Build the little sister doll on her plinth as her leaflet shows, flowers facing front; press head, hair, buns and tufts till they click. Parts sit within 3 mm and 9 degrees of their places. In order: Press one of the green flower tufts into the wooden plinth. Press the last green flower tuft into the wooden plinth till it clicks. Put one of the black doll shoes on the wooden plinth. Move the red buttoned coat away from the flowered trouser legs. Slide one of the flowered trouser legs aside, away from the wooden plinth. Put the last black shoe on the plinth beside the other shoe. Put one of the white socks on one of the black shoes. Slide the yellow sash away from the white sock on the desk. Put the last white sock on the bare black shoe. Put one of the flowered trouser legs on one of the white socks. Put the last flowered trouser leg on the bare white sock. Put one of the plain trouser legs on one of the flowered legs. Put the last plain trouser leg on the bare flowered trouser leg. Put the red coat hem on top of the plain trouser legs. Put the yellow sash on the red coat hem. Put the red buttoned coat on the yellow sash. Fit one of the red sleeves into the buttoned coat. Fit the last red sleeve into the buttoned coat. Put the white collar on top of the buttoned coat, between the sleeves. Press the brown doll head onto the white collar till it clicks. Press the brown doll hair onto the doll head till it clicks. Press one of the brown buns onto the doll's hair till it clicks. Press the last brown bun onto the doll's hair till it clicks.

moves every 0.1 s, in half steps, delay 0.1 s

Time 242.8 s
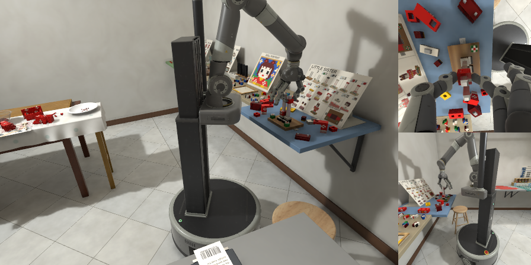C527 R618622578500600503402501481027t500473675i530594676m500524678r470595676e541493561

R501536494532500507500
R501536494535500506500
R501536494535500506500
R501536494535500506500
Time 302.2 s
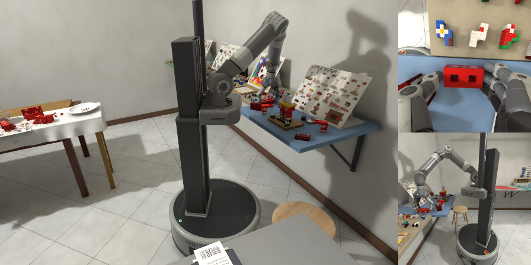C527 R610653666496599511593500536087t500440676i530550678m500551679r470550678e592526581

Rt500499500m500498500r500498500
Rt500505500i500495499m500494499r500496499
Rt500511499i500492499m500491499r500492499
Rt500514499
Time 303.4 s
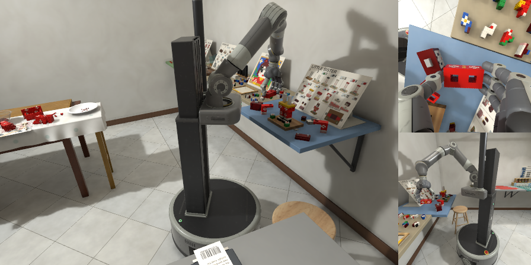C527 R611633653495599509578498563082t500444676i530546678m500549678r470547678e585516568

R504432397498434499500e460470413
R504434397496436500500e456474422
R501436398495440502500
R501438398496444504500
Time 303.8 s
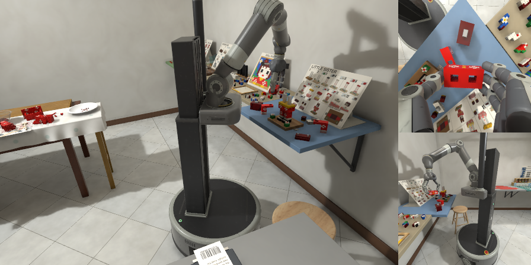C527 R612618630494600506539497592082t500444676i530546678m500549678r470547678e575508549

R501440398496446504500
R501442398496446504500e450488442
R504446393495446506500e458496441
R510454389495448506500e461502443
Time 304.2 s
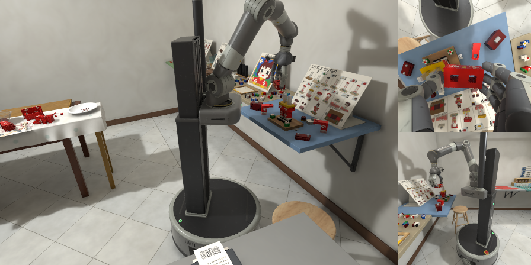C527 R611605608491600501498499600082t500444676i530546678m500549678r470547678e562504535

R520476392497454505500
R525500399497460505500
R520522432496474503500
R509536473
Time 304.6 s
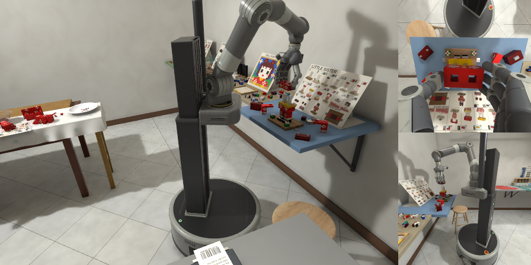C527 R616601585489599497466499594082t500444676i530546678m500549678r470547678e555506522

R501528498
hold
hold
R498504499500500496500
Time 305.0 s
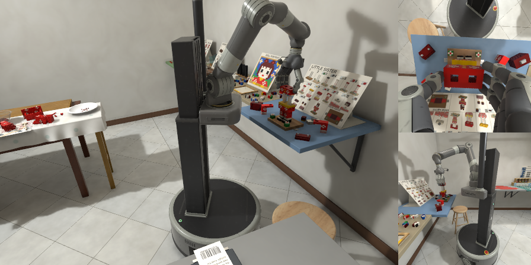C527 R616606584489599496464500593082t500444676i530546678m500549678r470547678e557507521

R497510501501500494500
R497514501
R500516500
R500518500
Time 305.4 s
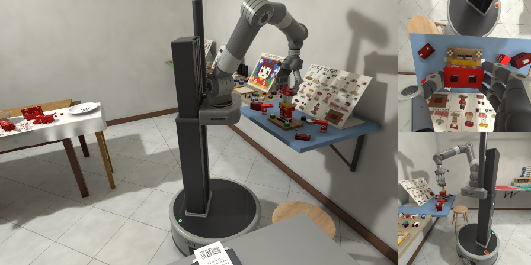C527 R616608584492600496464501593082t500444676i530546678m500549678r470547678e556507520

R500520500
R500530500
R500540500
R500538500
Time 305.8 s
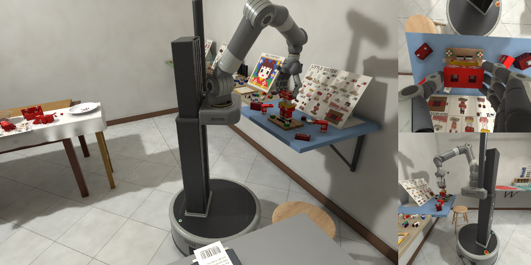C527 R616615584491600496464501593082t500444676i530546678m500549678r470547678e559508520

R498532499
R500522500
R500514500
R498508499
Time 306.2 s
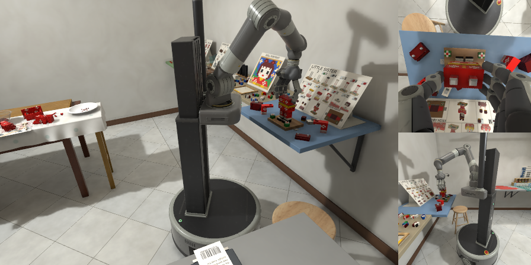C527 R616621584491600496464501593082t500444676i530546678m500549678r470547678e563510520

R498502499
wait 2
Rt500508500i500496500m500494500r500496500
Rt500499500i500499500m500499500r500499500
Rt500499500i500502500m500502500r500502500
Rt500498500i500503500m500503500r500503500
Rt500497500i500504500m500504500r500504500
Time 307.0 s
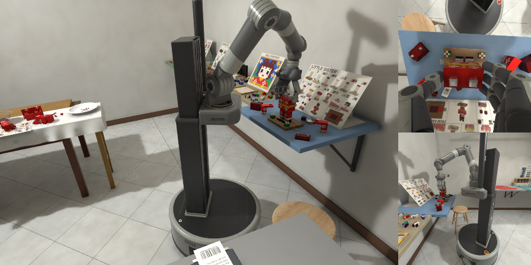C527 R616622584491600496464501593085t500442676i530547678m500550678r470547678e563510520

R500500500t500494500i500511500m500507500r500511500
hold
Rt500499500i500507500r500506500
Ri500502500
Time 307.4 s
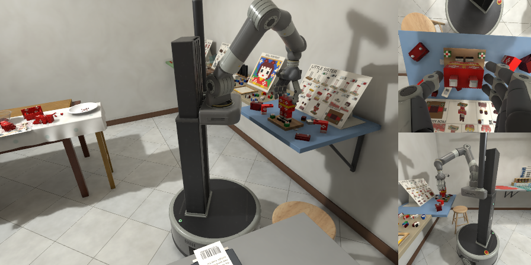C527 R616622584491600496464501593095t500438676i530556678m500557678r470557678e563510520

Rt500502500
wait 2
R500496500
R500490500
R500482500
R500472500e487494496
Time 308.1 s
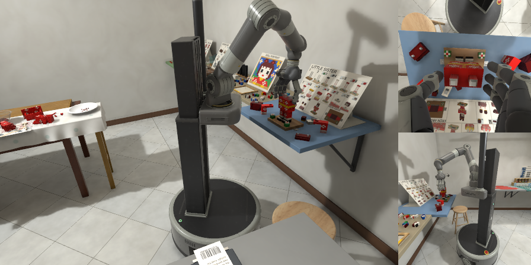C527 R616621584492600496464501593096t500439676i530558678m500558678r470558678e562510520

R492468503499508502500e483492498
R477468506499524506500
R463480517497538510500
R449498531496546512500
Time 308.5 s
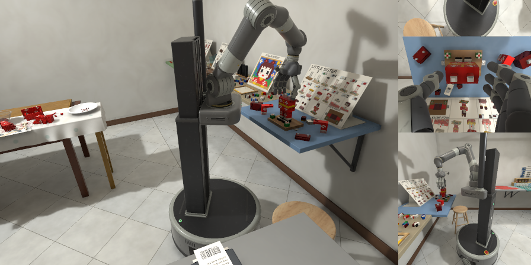C527 R613614585490599497472500596096t500439676i530558678m500558678r470558678e558508520

R446514547496544513500
R449524558496534513500
R461526557499524511500
R476520544501512507500
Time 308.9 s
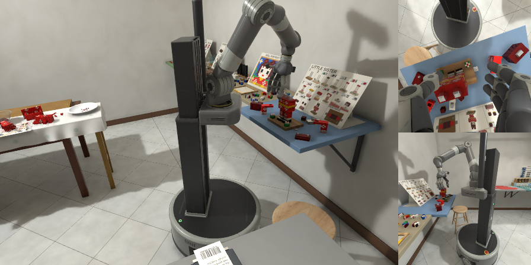C527 R602616594480598498503503600096t500439676i530558678m500558678r470558678e560506527

R488512525502504505500
R495506511
R499502502
hold
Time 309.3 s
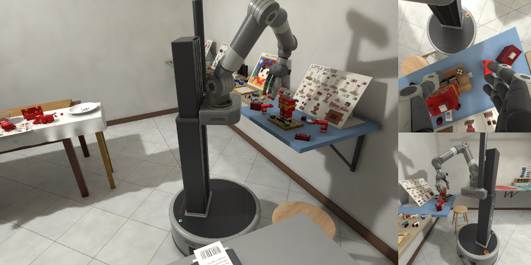C527 R599619601476597499509503600096t500439676i530558678m500558678r470558678e565507529

hold
Rt500499500i500504501m500502500r500504500
Rt500491503i500515500m500510502r500515500
Rt500479503i500541494m500521502r500541494
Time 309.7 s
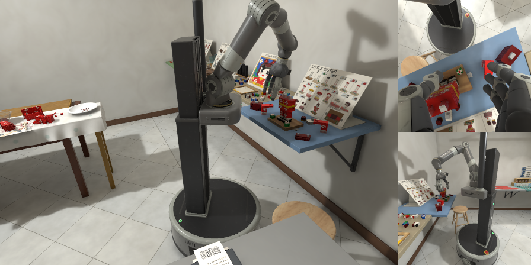C527 R599619601476597500509503600096t500439676i530559678m500558678r470559678e565507529

Rt500475501i500555483m500522501r500556483
Rt500479498i500548479m500521498r500548479
Rt500489498m500513498
Rt500492497i500511492r500510492
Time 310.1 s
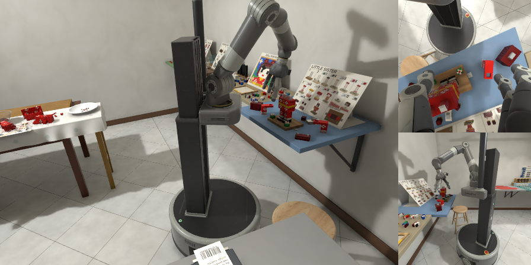C527 R599619601476597500509503600146t500415678i530614665m500584680r470615665e565507529

Rt500496498
Rt500497499
R500502504t500508500m500491500
R497504510t500512500m500488500
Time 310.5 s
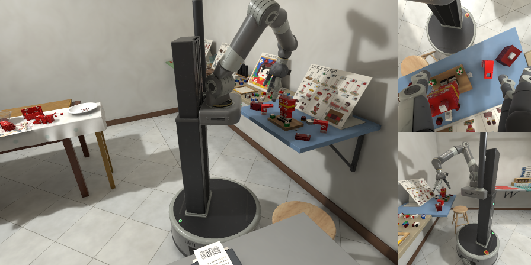C527 R599619601476597500509503600152t500408676i530624658m500591678r470624657e565507529

R497510519t500511500m500489500
R496514527t500509499m500490499
R495518533t500508499m500489499
R495520533502500501500t500507500m500489500
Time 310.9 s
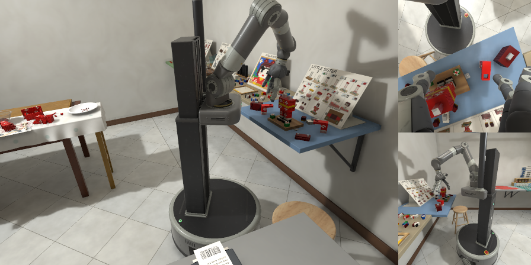C527 R598621605476597499509503600132t500421676i530624658m500576679r470624657e568508531

R494520535501500503500t500506500m500488500
R497520534503500504500t500507500m500488500
R498518537502498505500t500507500m500488500
R498518535502498505500t500508500m500488500e542528514
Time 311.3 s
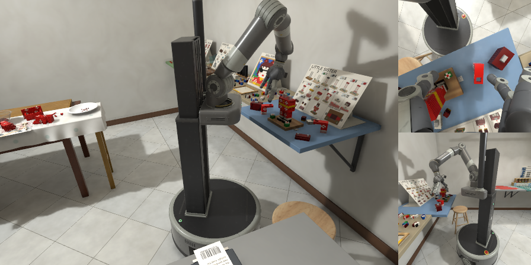C527 R597626612474596500509503600109t500429676i530624658m500561678r470624657e575511536

R498520535504498506500t500509500m500490500e543530512
R497520534505498509500t500509500m500495500
R497522530505498509500t500509500m500496500
R499526524503498508500t500510500m500498500
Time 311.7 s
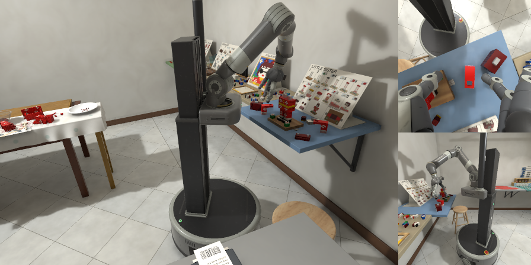C527 R596630620468595501507501600088t500438676i530624658m500549678r470624657e585518539

R500524513502498505500t500510500
R499520506t500499500m500495500
R497512501t500507499i500498501m500484498r500495504
R498504499t500501500i500501499m500498500r500500499
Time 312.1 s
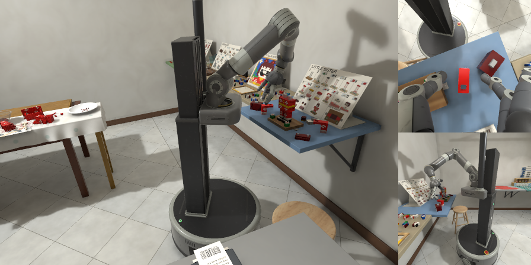C527 R596636624464593502506500600076t500447676i530624658m500547678r470625657e590523542

Rt500512499i500499500m500491499r500497503
Rt500502500i500505496m500509501r500503498
hold
Ri500505496
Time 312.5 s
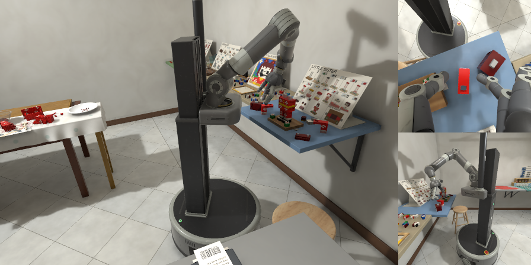C527 R596636624464593502506500600062t500453676i530619662m500539678r470623658e590523542

Ri500504496
R500510500t500509500i500502498m500490500
R500530500t500512500m500488500
R502542501t500512500m500488500
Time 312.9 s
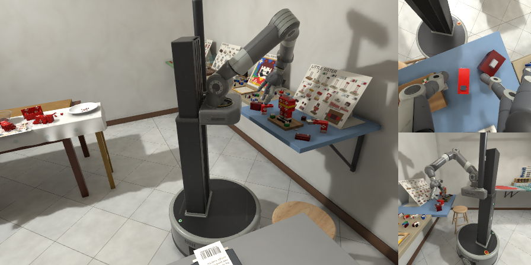C527 R596637624464593502506500600069t500452676i530624657m500545678r470625657e591523542

R502538501t500512500m500488500
R500528500501500498500t500512500m500487500
R498514499t500512500m500487500
R501504498t500511500m500494500
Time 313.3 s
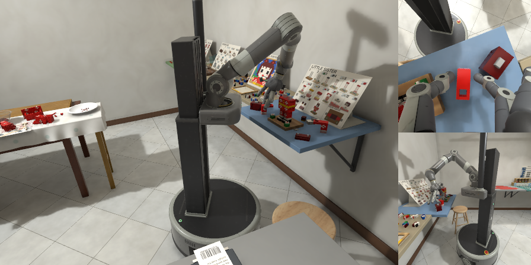C527 R596645624464593502506500600038t500467676i530625657m500529678r470625657e595527544

Rt500505500m500495500
Rt500504498i500498502m500490496r500499501
Rt500509496i500493506m500481492r500495504
Rt500514494m500474489r500491507
